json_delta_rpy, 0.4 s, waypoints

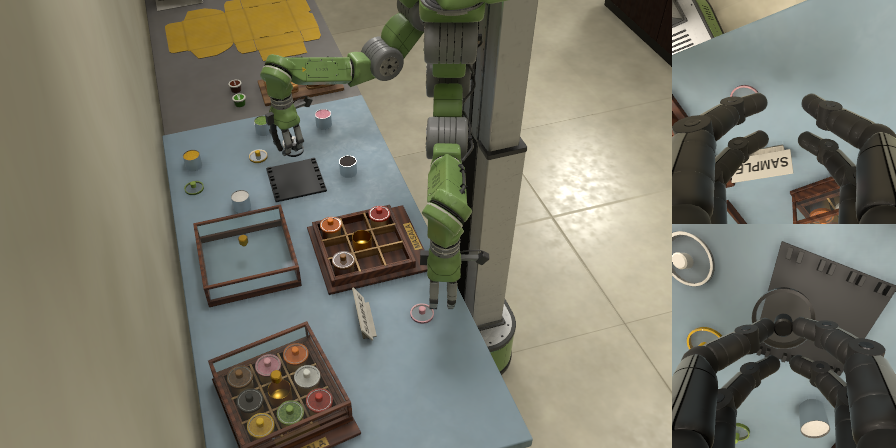R 425 -140 92, 1 0 -100, -33 94 -1, 13, tips 18 -15 147, 18 15 147, -18 13 146, -18 -12 146. L 220 559 157, 0 0 -100, 35 94 0, 28, tips 19 22 147, 18 -22 147, -18 -21 147, -18 21 147. Base. Camera 619 1526 1408, -13 -70 -70, -97 25 -7

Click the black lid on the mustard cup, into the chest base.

{"right": {"position": {"x": -148.4, "y": 66.7, "z": 0.1}, "rotation": {"roll": 0.2, "pitch": 0.6, "yaw": 0.0}, "grip": 0.08, "thumb": {"thumb_x": 0.0, "thumb_y": 2.1, "thumb_z": -0.5}, "index": {"index_x": 0.0, "index_y": -2.6, "index_z": -0.3}, "middle": {"middle_x": 0.0, "middle_y": -0.5, "middle_z": -0.1}, "ring": {"ring_x": 0.0, "ring_y": 0.5, "ring_z": -0.1}}, "left": {"position": {"x": -0.5, "y": 0.0, "z": 0.1}, "rotation": {"roll": 0.1, "pitch": -0.1, "yaw": 0.0}, "index": {"index_x": 0.0, "index_y": 0.1, "index_z": 0.0}, "middle": {"middle_x": 0.0, "middle_y": -0.3, "middle_z": 0.1}, "ring": {"ring_x": 0.0, "ring_y": 0.3, "ring_z": 0.1}}}
